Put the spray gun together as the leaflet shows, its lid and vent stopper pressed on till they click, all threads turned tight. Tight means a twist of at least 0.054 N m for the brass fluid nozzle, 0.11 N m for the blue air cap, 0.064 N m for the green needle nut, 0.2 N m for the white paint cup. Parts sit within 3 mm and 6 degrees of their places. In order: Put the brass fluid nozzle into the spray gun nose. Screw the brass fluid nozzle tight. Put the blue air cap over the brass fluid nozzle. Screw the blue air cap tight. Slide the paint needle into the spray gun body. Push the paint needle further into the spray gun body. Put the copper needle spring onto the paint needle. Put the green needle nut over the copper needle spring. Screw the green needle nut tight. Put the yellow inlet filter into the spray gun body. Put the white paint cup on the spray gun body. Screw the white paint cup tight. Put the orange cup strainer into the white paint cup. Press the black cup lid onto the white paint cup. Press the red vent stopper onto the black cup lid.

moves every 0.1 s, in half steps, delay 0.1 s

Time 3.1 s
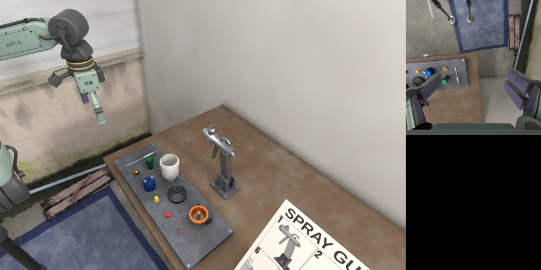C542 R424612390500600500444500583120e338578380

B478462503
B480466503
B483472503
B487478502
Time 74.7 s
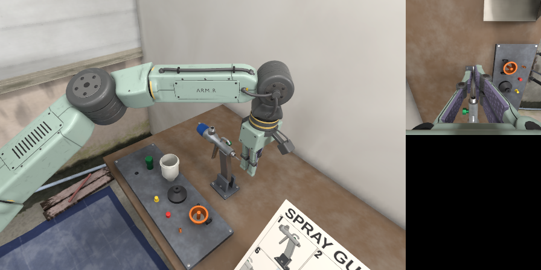C542 R537619352500600500423500437007e448572353

R477500529
R485500520
R490500511
R495500505
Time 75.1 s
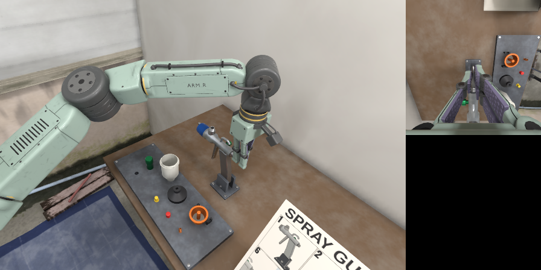C542 R533619357500600500423500437007e444574358

hold
hold
R500500500500500500513
hold
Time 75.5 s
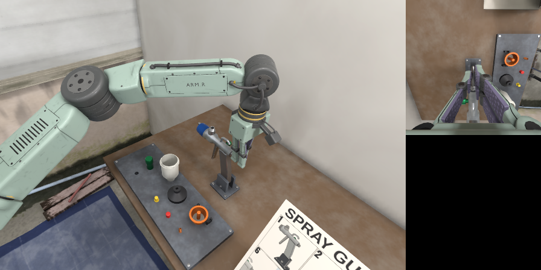C542 R532619357500600500423500437007e443574358

hold
hold
R502500498
R510500487
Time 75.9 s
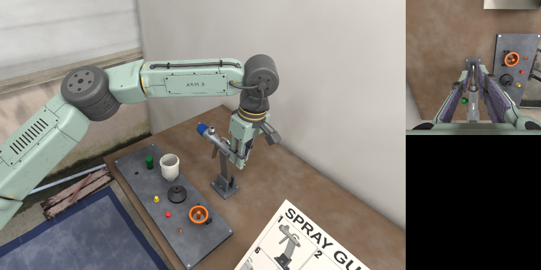C542 R532619357500600500423500437020e443574358

R518498477
R522500467
R520504465
R503508468
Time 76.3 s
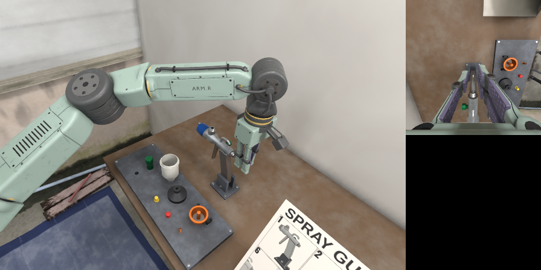C542 R536619352500600500423500437020e446574356

R485510479
R476506496
R480502511e478492513
R485500518
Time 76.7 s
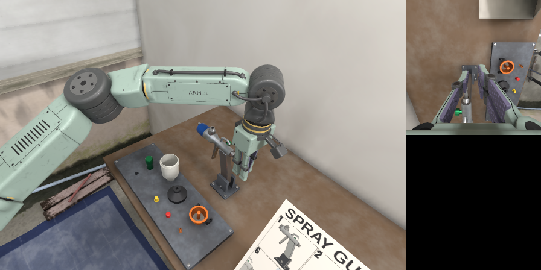C542 R533620349500600500423500437020e445574357

R487500518
R489498516
R490500514
hold
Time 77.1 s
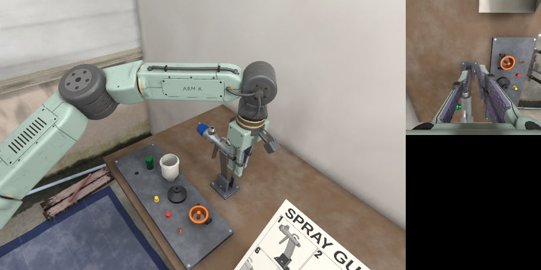C542 R531620353500600500422500437020e442573359

hold
R499488492498498500500
R496478475494498497500
R468496460484500487500e453520541
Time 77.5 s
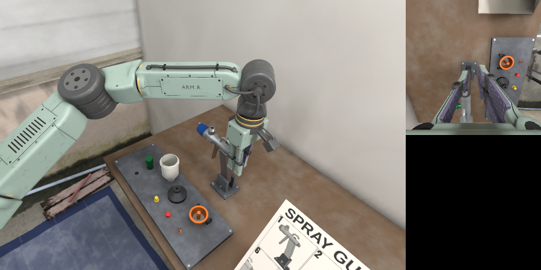C542 R530619352501600499423500436020e441573359

R439526453473500477500e405546576
R417544460464500472500
R415546460457500467500e358574578
R419546460455500466500e354586563
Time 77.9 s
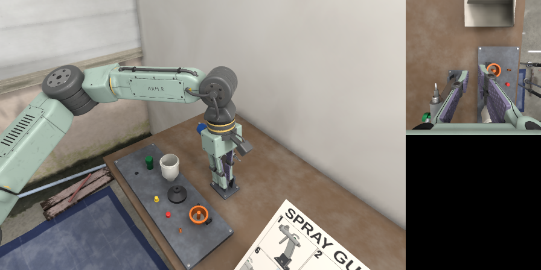C542 R518624343517596480423501437020e424581371

R421546461453500466500
R421548463453500466500
R421546463455500466500
R423548461458502469500e374646489
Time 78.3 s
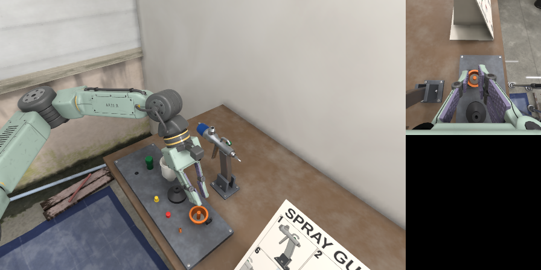C542 R502634335540579453423500436020e395602381

R433548465466502474500
R452544470475500482500
R471536477484500487500
R488522488
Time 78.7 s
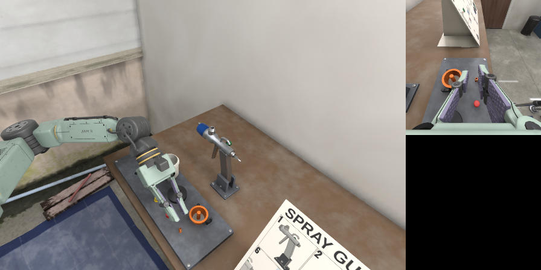C542 R490643328552559438423500436020e373628377

hold
hold
hold
R505512495
R510526489
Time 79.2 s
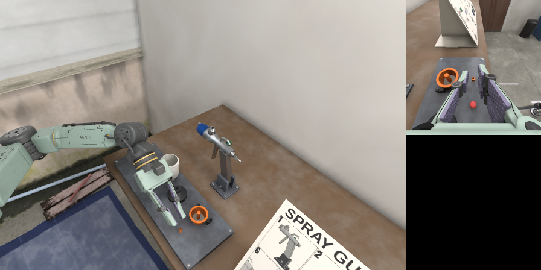C542 R489645327552557437423500436020e370633375

R510532486500502502500
R508528489
R505522493
R505514497
